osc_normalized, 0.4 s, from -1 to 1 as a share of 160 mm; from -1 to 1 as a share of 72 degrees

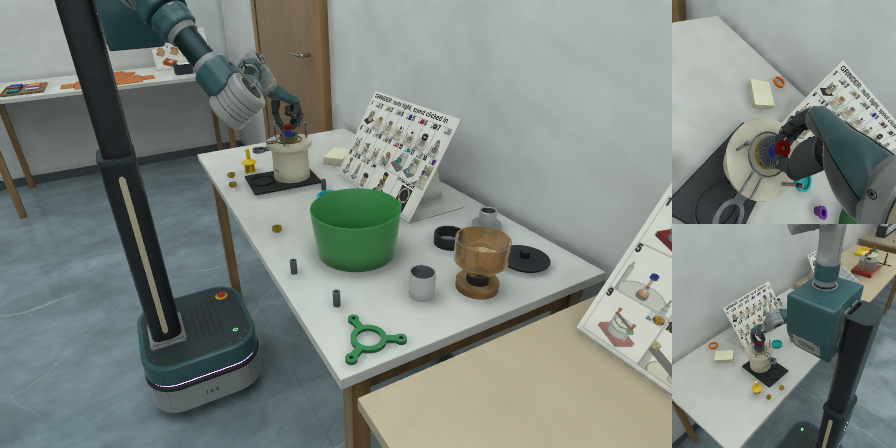R 412 -49 928, -2 -1 -100, 100 7 -2, 17, tips 14 31 124, 23 63 125, 5 64 125, -10 43 56, -22 42 51. Base. Camera -42 -1395 1333, 36 80 -48, 90 -43 -4

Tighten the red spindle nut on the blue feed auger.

[0.001, -0.001, -0.003, 0.000, 0.001, 0.098, 0.57, -0.018, -0.113, 0.035, 0.007, 0.051, 0.012, -0.002, 0.055, 0.018, 0.000, 0.000, 0.000, 0.000, 0.000, 0.000, 0.000, 0.000, 0.000]
